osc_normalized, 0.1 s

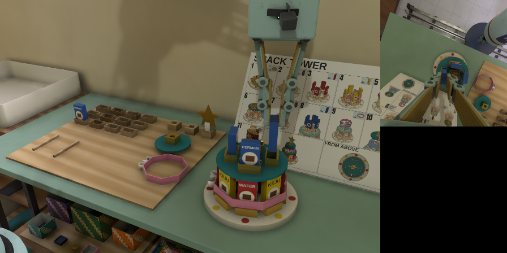R 535 -391 230, 0 0 -100, -27 96 0, 17. Camera -140 -580 551, 77 45 -45, 49 -87 -4

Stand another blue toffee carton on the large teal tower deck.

[0.004, -0.003, -0.004, 0.000, 0.000, 0.000, 0.85]
